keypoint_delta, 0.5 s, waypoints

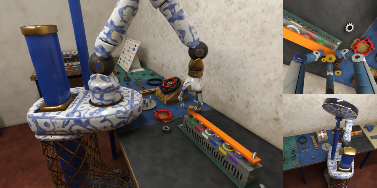R 217 377 674, -1 100 0, -33 0 95, 38, tips 0 -27 147, 23 14 146, -24 14 146. Base. Camera 509, -2 41 91, 100 4 0

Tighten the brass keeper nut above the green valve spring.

R500500499527499544474499459t500507500i495497500m505497500 B500500500
